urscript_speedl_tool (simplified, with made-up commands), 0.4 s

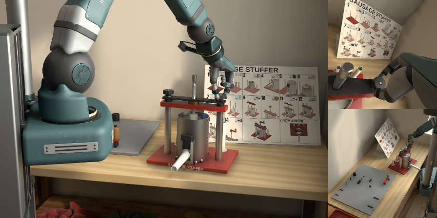R 179 311 1390, -3 100 4, 80 0 60, 13, tips 9 26 124, 17 65 125, 6 43 66. Base. Camera 1391, 0 25 97, 100 -1 0

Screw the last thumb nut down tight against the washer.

speedl(in_tool([-0.003, -0.003, 0.001, -0.15, 0.55, 0.74]), a=5)
rq_move(255)
set_thumb([0.003, 0.000, 0.000])
set_index([0.000, 0.000, 0.000])
set_middle([0.000, 0.000, -0.003])
set_base([0.000, 0.000, 0.000])
